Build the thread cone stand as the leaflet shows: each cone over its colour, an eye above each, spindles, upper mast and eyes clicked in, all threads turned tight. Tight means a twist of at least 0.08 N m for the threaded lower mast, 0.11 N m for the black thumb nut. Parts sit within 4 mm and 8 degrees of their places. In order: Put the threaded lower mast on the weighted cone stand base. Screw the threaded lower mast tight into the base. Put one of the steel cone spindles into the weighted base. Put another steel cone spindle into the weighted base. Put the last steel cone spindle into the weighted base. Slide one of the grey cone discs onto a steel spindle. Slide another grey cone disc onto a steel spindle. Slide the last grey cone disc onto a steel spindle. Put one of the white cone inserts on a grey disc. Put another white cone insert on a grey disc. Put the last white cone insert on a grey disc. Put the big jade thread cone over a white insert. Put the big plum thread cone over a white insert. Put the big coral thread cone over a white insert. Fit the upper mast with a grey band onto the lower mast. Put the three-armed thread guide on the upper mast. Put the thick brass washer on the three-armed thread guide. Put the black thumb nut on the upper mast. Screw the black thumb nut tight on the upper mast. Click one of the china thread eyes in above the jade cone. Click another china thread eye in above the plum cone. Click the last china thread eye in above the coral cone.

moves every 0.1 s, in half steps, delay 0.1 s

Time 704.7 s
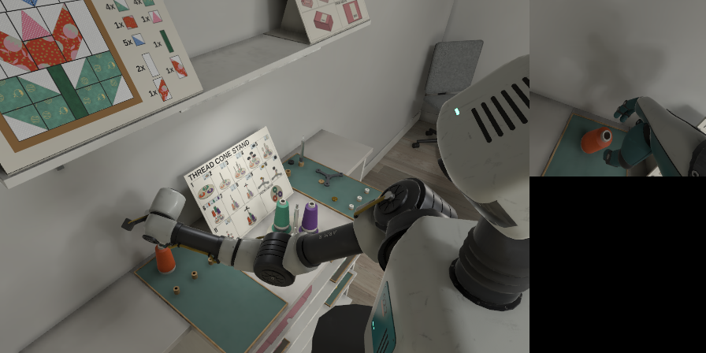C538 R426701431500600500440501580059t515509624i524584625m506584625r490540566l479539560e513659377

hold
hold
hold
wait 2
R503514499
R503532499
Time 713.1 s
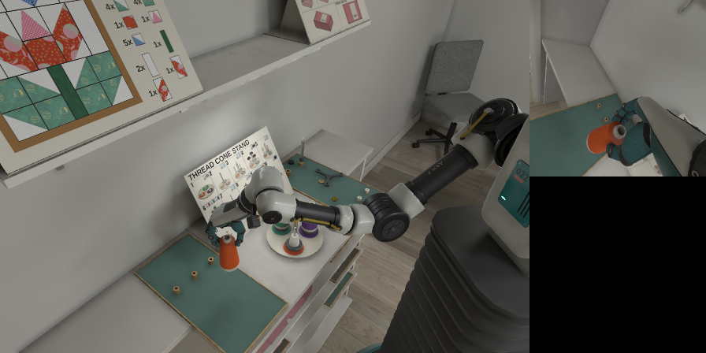C538 R484680412500600500400500510036t514520624i524571626m506572625r490543556l478542551e584655412

B458461520
B459462520
B459462520
B460463519
B461464519
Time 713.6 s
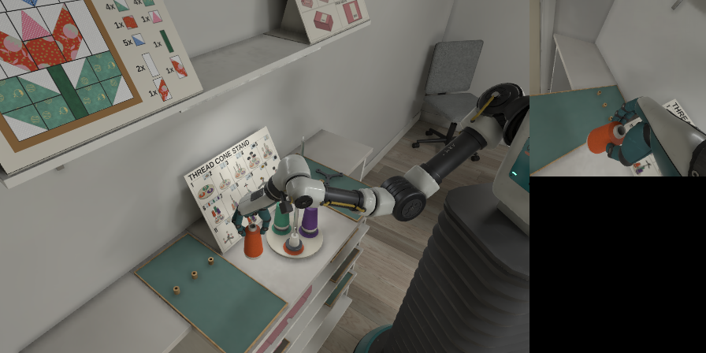C538 R500680422500600500400500502036t514520624i524571626m506572625r490543556l478542551e600655431

B463466518
B464467518
B465468517
B466469516
B468471515
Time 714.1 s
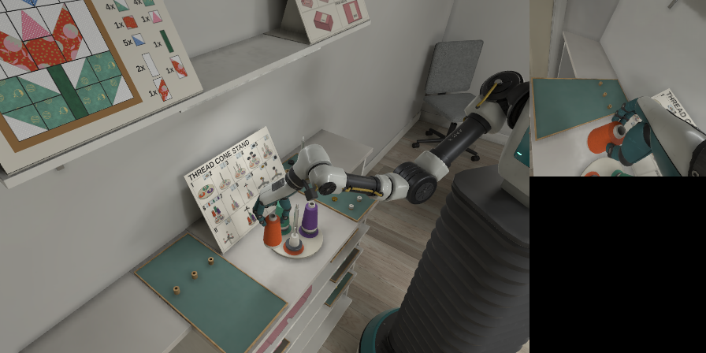C538 R513680433500600500400500496036t514520624i524571626m506572625r490543556l478542551e613655447

B470473514
B472475513
B473476513
B475477512
B478479511
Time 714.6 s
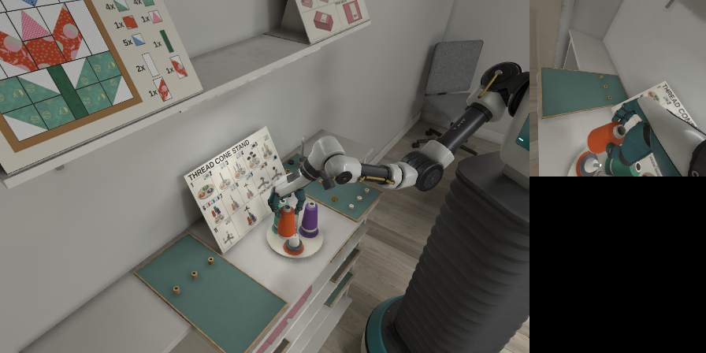C538 R524680441500600500400500491036t514520624i524571626m506572625r490543556l478542551e622655460

B480482510
B482484509
B484486507
B486488506
B488490505
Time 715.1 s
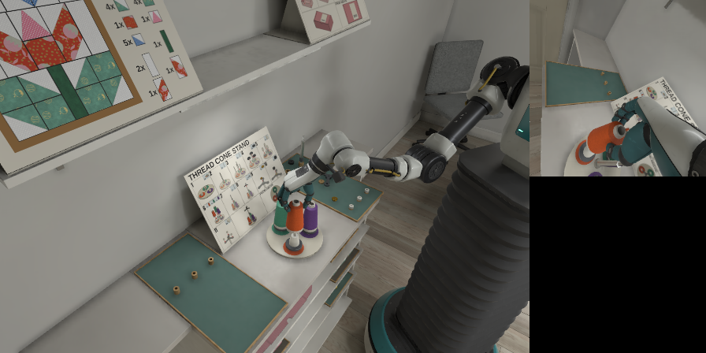C538 R530680447500600500401500488036t514520624i524571626m506572625r490543556l478542551e628655469

B491492504
Rt503514498 B494494503
B497496502
hold
hold
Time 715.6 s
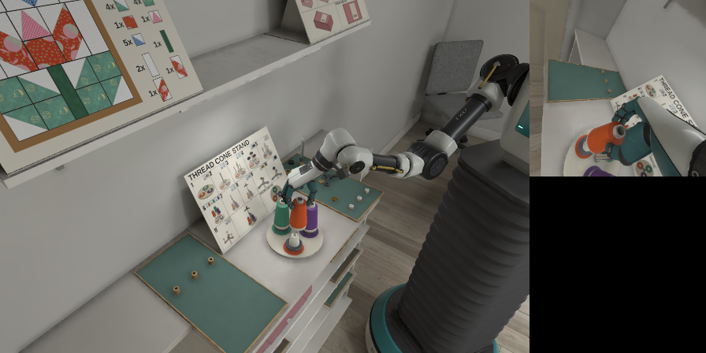C538 R531680449500600500401500487036t516520624i524571626m506571625r490543556l478542551e629655472

hold
Rt500514497
hold
hold
hold
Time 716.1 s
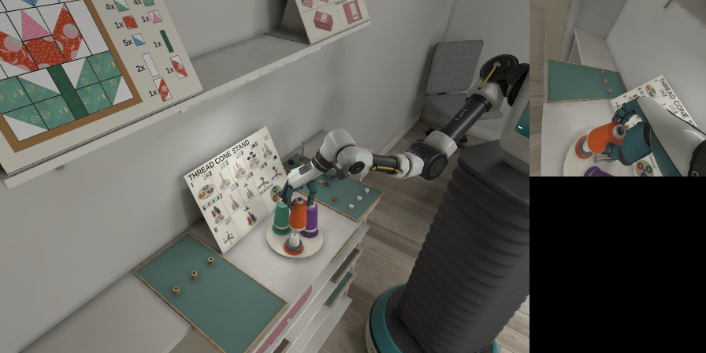C538 R531680449500600500401500487036t515520624i524571626m506571625r490543556l478542551e629655472

hold
hold
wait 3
R501506505
R499518511
R497524514
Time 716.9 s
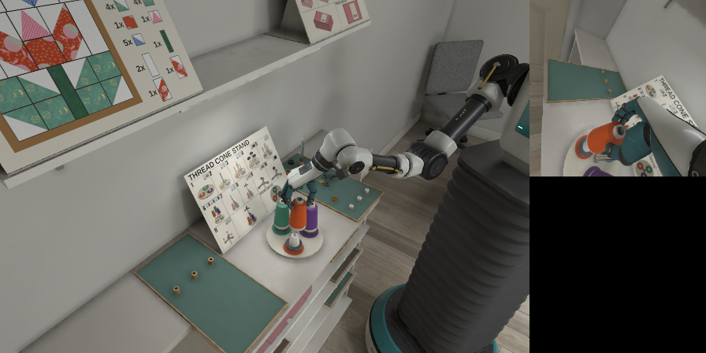C538 R531682450500600500401500487036t515520624i524571626m506571625r490543556l478542551e629656473

R498520512
R501516507
R502516501
R504522498
R503532499
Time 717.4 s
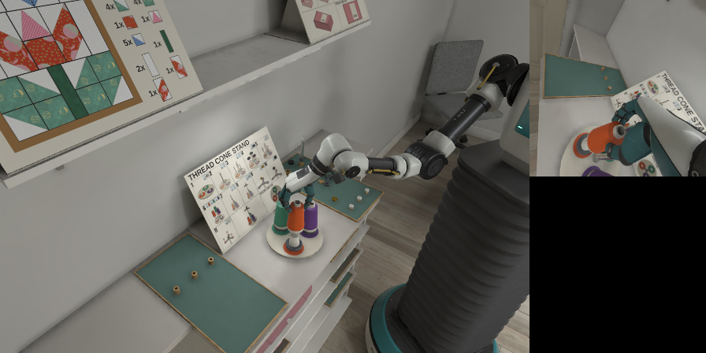C538 R530687452500600500401500487036t515520624i524571626m506571625r490543556l478542551e630657475

R503546499t499514497
R503554499
R503556499
R503548499
R503536499
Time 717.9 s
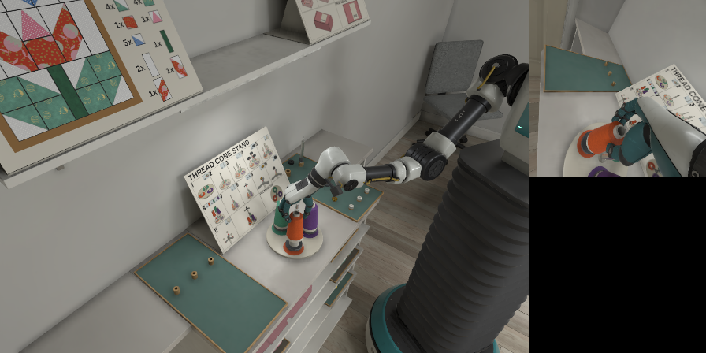C538 R530700452500600500401500487036t514520624i524571626m506571625r490543556l478542551e631659476

R503522499
R503510499t502514497
hold
hold
hold
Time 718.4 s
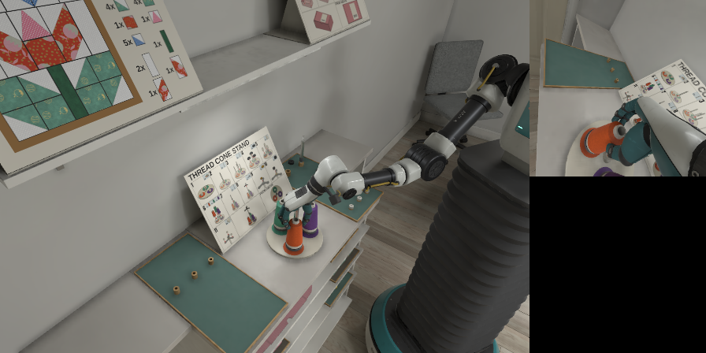C538 R530705452500600500401500487036t514520624i524571626m506571625r490543556l478542551e631659476

hold
Rt501507499i499496499m500496499
Rt500500501i500499500m500499500
Rt500498500i500502500m500502500
Rt500497500i500505500m500505500
Rt500494500i500510500m500509500r500499502l500499501
Rt501494500r500496504l501498505
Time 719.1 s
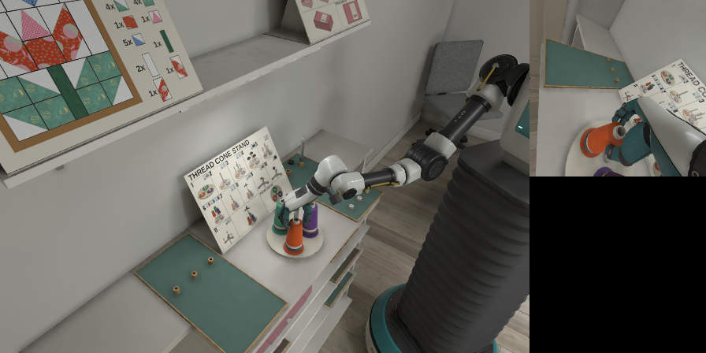C538 R530705452500600500401500487043t514516624i524574626m506575625r490543556l478542551e631659476

Rt501498500i500504500m500504500r500499505l500499504
Rr500499503l501498504
Rr500501504l501499504
Rt500501500m500499500l501499504
R503482499t500506500i499494500m500495500r500499505l500500503
